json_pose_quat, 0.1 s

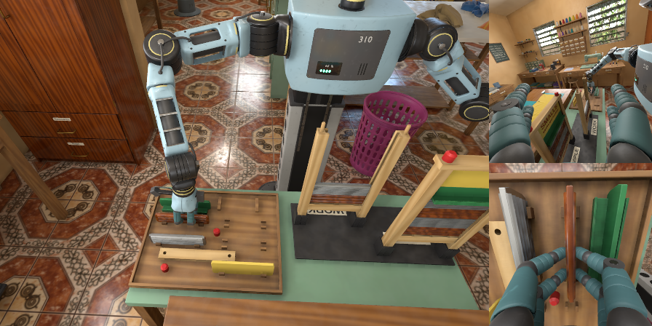R 423 -435 821, 0 -6 -100, -100 1 0, 6, tips 19 -11 130, 19 12 131, -19 12 131, -19 -11 131. L 315 322 1295, 35 -93 -7, -92 -33 -22, 112, tips 19 66 131, 19 -66 131, -19 -66 131, -19 66 131. Base. Camera 890 -250 1556, -69 -2 -73, -4 100 1
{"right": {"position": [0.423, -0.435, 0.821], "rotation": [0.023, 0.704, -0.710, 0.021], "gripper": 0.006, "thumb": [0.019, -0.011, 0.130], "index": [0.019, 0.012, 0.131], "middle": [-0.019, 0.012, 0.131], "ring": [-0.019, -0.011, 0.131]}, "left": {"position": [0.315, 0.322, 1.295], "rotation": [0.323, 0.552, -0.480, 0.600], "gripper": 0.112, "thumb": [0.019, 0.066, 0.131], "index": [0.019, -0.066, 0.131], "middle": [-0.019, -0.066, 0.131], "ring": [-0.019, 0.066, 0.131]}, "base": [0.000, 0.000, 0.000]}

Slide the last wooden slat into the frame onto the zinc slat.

{"right": {"position": [0.424, -0.435, 0.841], "gripper": 0.000, "thumb": [0.019, 0.015, 0.114], "index": [0.019, -0.027, 0.102], "middle": [-0.019, -0.026, 0.102], "ring": [-0.019, 0.027, 0.102]}}
